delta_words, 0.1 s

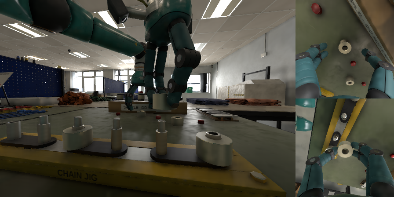R 27 3 167, 0 100 1, -33 -1 94, 30, tips 0 -24 145, 12 22 146, -12 23 146. L -30 53 458, -1 100 0, 81 1 59, 86, tips 0 52 145, 12 -51 146, -12 -51 146. Base. Camera 101, 0 5 100, 100 0 0

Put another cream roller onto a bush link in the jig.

R left 44 near 14 tipaway 0 close 15t500512496i500490497m500491497 L right 1 down 1 away 1 tipaway 0 close 1t500500500i500500500m500500500 B500500500
